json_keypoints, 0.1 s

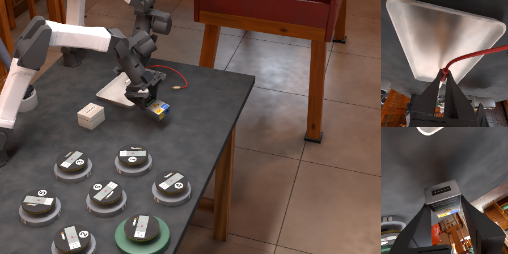R 443 4 75, 49 4 -87, 41 87 27, 57. L 353 215 61, -13 -46 -88, 96 -28 0, 12. Camera 906 -1489 1115, -17 79 -59, 98 22 1
{"right": {"points": [384.3, 0.3, 179.3, 427.7, -29.0, 64.7, 459.1, 38.0, 85.2]}, "left": {"points": [369.1, 269.8, 166.8, 369.1, 210.0, 61.4, 337.8, 219.1, 61.3]}}

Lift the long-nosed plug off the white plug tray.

{"right": {"points": [368.5, -17.5, 187.1, 415.5, -25.9, 72.1, 428.5, 36.4, 92.2]}, "left": {"points": [364.1, 271.0, 180.3, 367.9, 210.2, 76.3, 346.4, 216.4, 74.3]}}
